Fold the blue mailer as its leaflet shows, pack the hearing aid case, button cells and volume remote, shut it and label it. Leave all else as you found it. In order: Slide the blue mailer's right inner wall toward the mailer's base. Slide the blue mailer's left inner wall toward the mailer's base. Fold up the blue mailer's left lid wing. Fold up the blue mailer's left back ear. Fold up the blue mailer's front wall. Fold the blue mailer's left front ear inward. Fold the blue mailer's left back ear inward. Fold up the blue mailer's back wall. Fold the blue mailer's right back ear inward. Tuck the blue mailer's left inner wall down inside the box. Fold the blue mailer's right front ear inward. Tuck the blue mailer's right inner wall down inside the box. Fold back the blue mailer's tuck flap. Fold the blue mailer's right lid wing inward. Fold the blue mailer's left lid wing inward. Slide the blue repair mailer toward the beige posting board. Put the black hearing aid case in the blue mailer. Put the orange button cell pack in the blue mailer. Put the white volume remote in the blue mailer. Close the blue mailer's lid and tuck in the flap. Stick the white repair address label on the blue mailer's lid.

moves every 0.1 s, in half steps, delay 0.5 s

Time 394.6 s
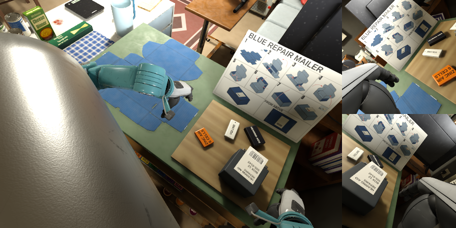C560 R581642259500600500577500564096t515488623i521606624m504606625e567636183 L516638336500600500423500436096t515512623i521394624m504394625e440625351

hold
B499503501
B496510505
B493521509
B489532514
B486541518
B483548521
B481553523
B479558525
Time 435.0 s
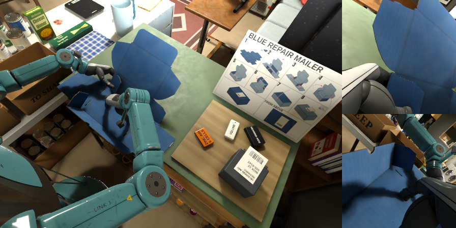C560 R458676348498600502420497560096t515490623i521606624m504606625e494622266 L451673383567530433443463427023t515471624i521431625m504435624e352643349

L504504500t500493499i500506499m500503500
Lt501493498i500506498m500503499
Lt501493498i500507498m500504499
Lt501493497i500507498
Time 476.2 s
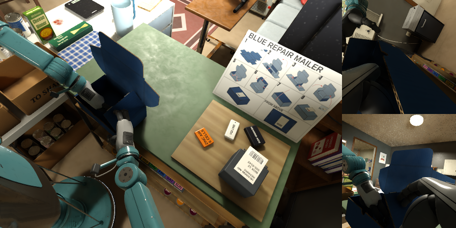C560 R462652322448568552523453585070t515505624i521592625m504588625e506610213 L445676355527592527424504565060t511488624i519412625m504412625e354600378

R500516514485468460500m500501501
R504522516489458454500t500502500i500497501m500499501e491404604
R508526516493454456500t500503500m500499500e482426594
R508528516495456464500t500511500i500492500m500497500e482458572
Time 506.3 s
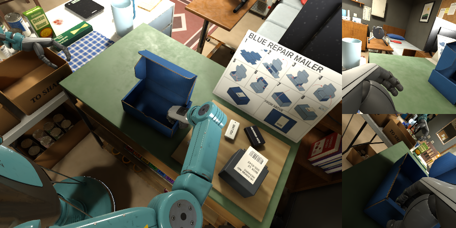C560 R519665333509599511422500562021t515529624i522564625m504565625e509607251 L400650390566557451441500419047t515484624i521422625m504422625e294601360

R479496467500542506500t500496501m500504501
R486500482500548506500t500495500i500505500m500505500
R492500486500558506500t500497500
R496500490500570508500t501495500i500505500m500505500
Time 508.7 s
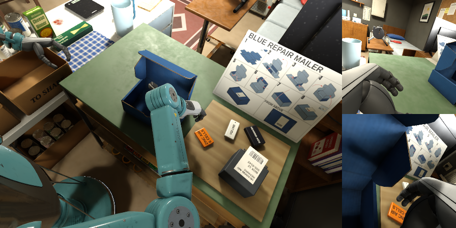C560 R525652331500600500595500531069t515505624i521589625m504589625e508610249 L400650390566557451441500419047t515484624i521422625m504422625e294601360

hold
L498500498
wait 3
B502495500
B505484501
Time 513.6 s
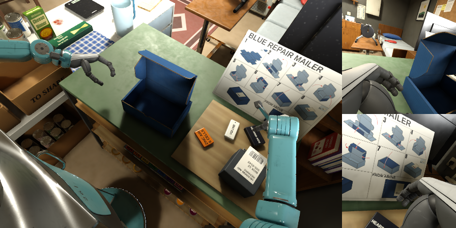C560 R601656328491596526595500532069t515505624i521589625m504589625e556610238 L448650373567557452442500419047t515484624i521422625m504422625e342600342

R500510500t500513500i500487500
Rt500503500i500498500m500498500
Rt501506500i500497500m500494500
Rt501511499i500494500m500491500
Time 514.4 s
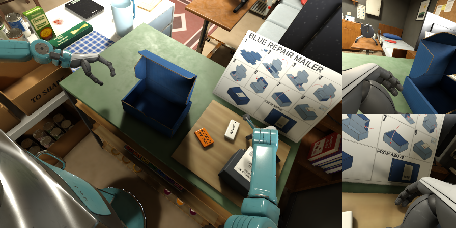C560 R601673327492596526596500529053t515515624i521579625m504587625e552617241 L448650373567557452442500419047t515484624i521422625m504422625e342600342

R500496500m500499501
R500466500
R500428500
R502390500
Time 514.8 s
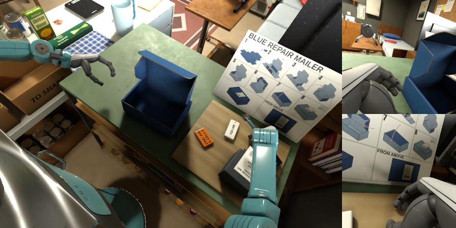C560 R601674327492596526596500529028t516530622i521569624m504576624e552617241 L448650373567557452442500419047t515484624i521422625m504422625e342601342

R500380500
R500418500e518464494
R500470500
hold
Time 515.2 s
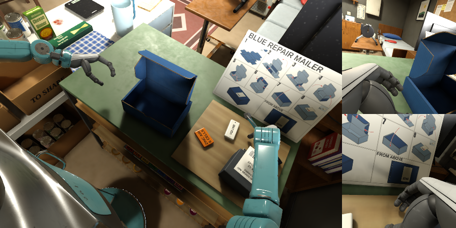C560 R601669327492596526596500529039t515520625i521574625m504574625e552616240 L448650373567557452442500419047t515484624i521422625m504422625e342601342

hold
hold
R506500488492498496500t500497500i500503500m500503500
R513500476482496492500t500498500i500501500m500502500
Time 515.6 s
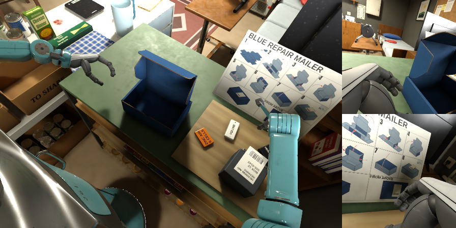C560 R601650327492596526596500529040t515520625i521574625m504574625e557609238 L448650373567557452442500419047t515484624i521422625m504422625e342601342

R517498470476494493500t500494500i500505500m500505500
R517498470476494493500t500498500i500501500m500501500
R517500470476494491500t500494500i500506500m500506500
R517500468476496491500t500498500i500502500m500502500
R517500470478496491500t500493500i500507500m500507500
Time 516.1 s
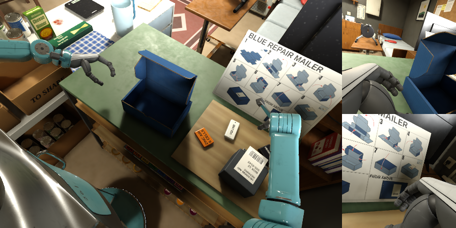C560 R601650326493597524595500530041t515519625i521575625m504575625e557608238 L448650373567557452442500419047t515484624i521422625m504422625e342601342

R517500470478494491500t500498500i500502500m500502500
R517500470476494493500t500494500i500506500m500506500
R517500472478496493500t500494500i500505500m500505500
R510500482486498494500
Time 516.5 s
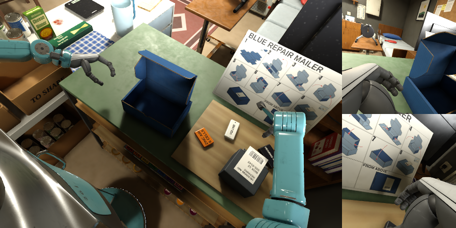C560 R605650319498600507594500534049t515515625i521579625m504579626e558605238 L448650373567557452442500419047t515484624i521422625m504422625e342601342

hold
Ri500501500
hold
hold
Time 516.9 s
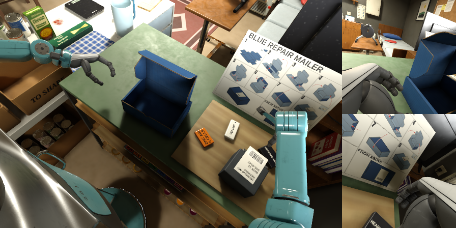C560 R609650312504599490593500538060t515510625i521584626m504585626e558604238 L448650373567557452442500419047t515484624i521422625m504422625e342601342

R500544502
R500586502
R500598500
R500582500
R498564500
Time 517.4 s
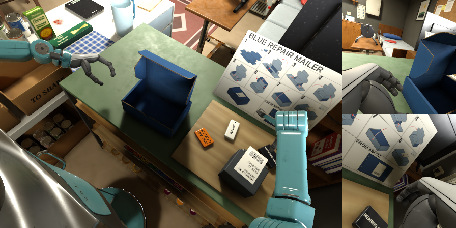C560 R610650309507598484592500538069t515504625i521589626m504589626e559603239 L448650373567557452442500419047t515484624i521422625m504422625e342601342

R498546500t500501500i500498500m500497500
R500526500t500507500i500492500m500492500
Rt500510500i500489500m500488500
Rt500510500i500489500m500489500
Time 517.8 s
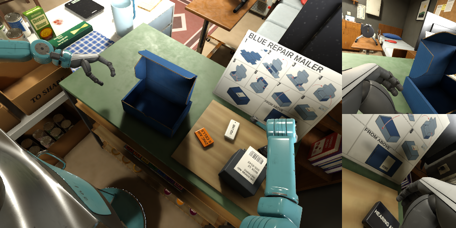C560 R610663310506598484592500538069t515504625i521589626m504589626e556608240 L448650373567557452442500419047t515484624i521422625m504422625e342601342

Rt500509500i500495500m500495500
Rt500499500i500499500m500499500
Rt501505499i500497499m500497499
Rt501512499i500493499m500495499
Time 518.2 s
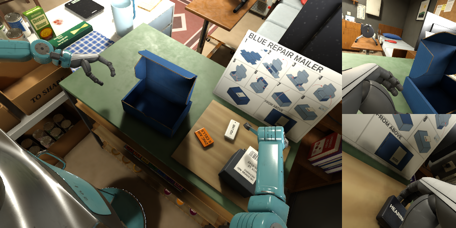C560 R610674310507598484592500538064t515506625i521586626m504585626e554612242 L448650373567557452442500419047t515484624i521422625m504422625e342601342

R500494500t501516498i500491499m500494498
R500464500e512480492
R500428500t501517498i499489499m500492499
R500392500m500492499
R500380500t500516498
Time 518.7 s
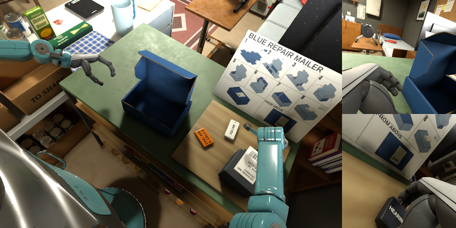C560 R610674310507598484592500538052t515511625i521578625m504578626e554613242 L448650373567557452442500419047t515484624i521422625m504422625e342601342

R500416500i500489498
R500468500
hold
hold
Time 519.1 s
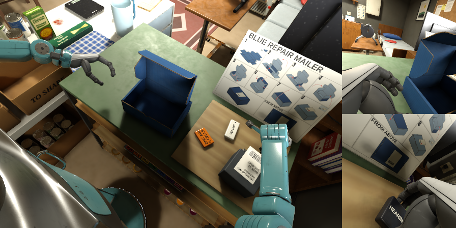C560 R610667310507598484592500538050t515513624i521577626m504578626e556609240 L448650373567557452442500419047t515484624i521422625m504422625e342601342

hold
R456480509500492500500
R412462518500486500500
R388460521500482500500e506494484
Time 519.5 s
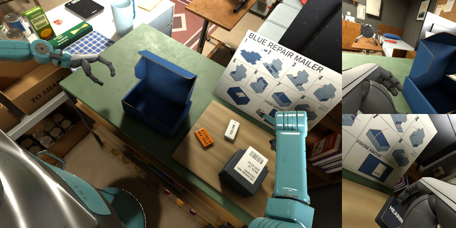C560 R610650310507599484592500539050t515512625i521577625m504577626e558603239 L448650373567557452442500419047t515484624i521422625m504422625e342601342

R380472521498482500500e502496494
R375486523498480502500
R371496525500480502500
R373500523500480502500
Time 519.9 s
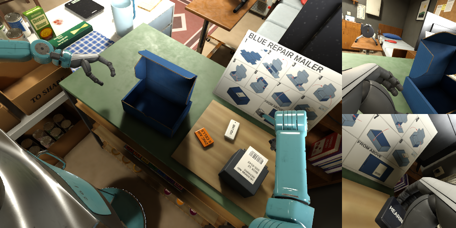C560 R607649310507599484591500540050t515512624i521576625m504577626e559603238 L448650373566557452442500419047t515484624i521422625m504422625e342601342

R373500523498478502500
R375502523498478500500e483512538
R375500523500480500500e479510545
R375500523500480502500e473512553
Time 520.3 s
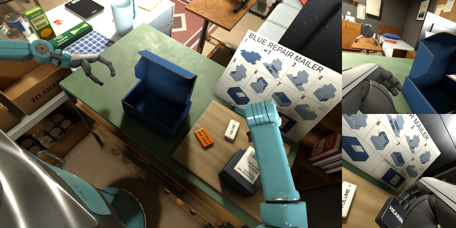C560 R583643315510598485585499552050t515512624i521576625m504577626e559603236 L448650373567557452442500419047t515484624i521422625m504422625e342601342

R373502523498480502500e465516557
R375510523498480500500e459518559
R381520523500480500500e455520557
R393536527500482502500e453524551
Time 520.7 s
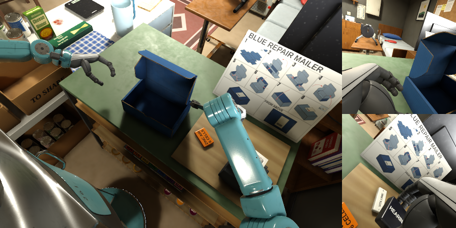C560 R560643319511598487577500563050t515512624i521576625m504577626e556607242 L448650373567557452442500419047t515484624i521422625m504422625e342601342

R405544534500484502500
R421536558500486502500
R438528580500486500500
R460538585500488500500
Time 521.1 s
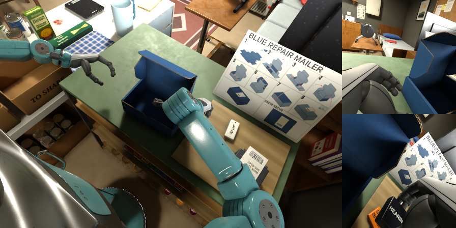C560 R531643325514598488566500575050t515512624i521576625m504577626e549610253 L448650373567557452442500419047t515484624i521422625m504422625e342600342

R480556575502492500500
R497578550e468518513
R507592528e478526499
R508580512
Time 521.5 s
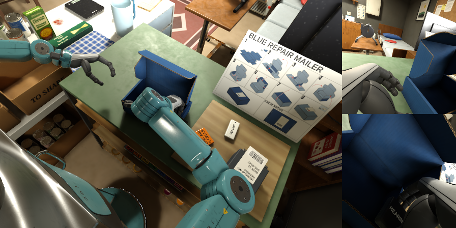C560 R510651333514598490557500582050t515512624i521576625m504577626e539615264 L448650373566557452442500419047t515484624i521422625m504422625e342601342

R506558502t499513499i500493499m501495499
R504530500t500504500i500498500m500498500
R502512500t500499500i500501500m500501500
Ri500501500
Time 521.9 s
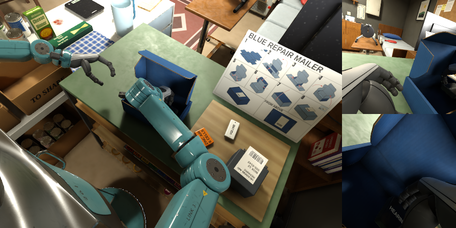C560 R505660348515598490552500585050t515512624i521576625m504577626e528616272 L448650373566557452442500419047t515484624i521422625m504422625e342600342

Rt500499500i500502500m500502500
Rt500498500i500502500m500503500
Rt500495500i500507500m500507500
hold
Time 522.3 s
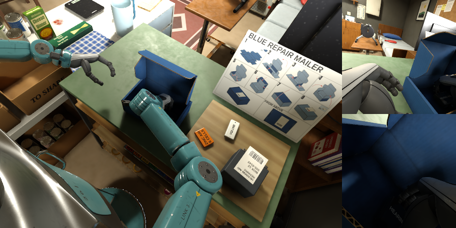C560 R506675350515598491552500586051t515511625i521577625m504577626e525621271 L448650373567557452442500419047t515484624i521422625m504422625e342600342

Rt500499500m500504499
Rt500502500
R500494498
R498462498
R498428494
